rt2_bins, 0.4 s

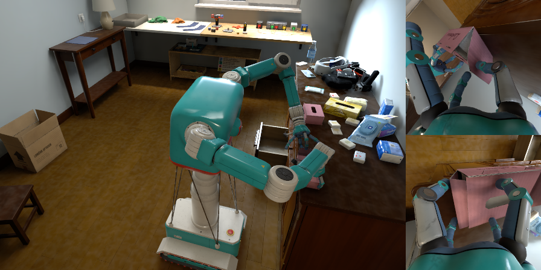R 509 -35 59, -1 37 -93, 70 67 26, 100, tips 0 -56 123, 56 0 123, 0 57 123, -56 0 123. L 484 150 75, 31 -80 -51, -16 49 -86, 17, tips 0 15 123, 94 0 110, 0 -15 123, -94 0 110. Base. Camera 299 -1031 924, -24 78 -58, 96 29 0

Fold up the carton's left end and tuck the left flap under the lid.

0 128 128 128 128 128 128 56 128 128 128 128 128 128 128 128 128 128 128 128 136 114 142 123 130 105 223 128 127 128 128 128 128 128 128 128 128 128 128 128 128 128
